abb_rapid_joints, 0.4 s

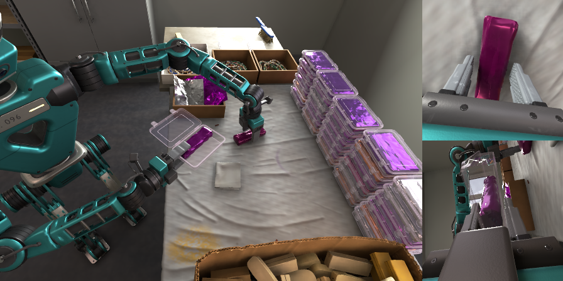R joints 51 -4 -67 76 -69 25 -154, 417 287 134, 1 100 0, 0 0 -100, 37. L joints 102 63 -122 58 -83 70 60, 495 587 28, 7 16 -98, 92 -39 0, 58. Torso joints 72. Camera 729 -4 698, -38 52 -77, 77 64 5
T_ROB_R: MoveAbsJ [51.2,-4.2,-67.1,75.6,-68.9,24.6,-153.7], vmax, fine, tool0;
T_ROB_R: g_MoveTo 36.9;
T_ROB_L: MoveAbsJ [102.1,63.2,-121.6,57.5,-82.7,70.2,60.2], vmax, fine, tool0;
T_ROB_L: g_MoveTo 58.0;
Set_torso [71.8];

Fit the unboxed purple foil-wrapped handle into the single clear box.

T_ROB_R: MoveAbsJ [51.1,-4.2,-67.0,75.6,-68.8,24.6,-153.9], vmax, fine, tool0;
T_ROB_R: g_MoveTo 32.1;
T_ROB_L: MoveAbsJ [102.0,63.2,-121.6,57.4,-82.7,70.2,60.1], vmax, fine, tool0;
T_ROB_L: g_MoveTo 55.0;
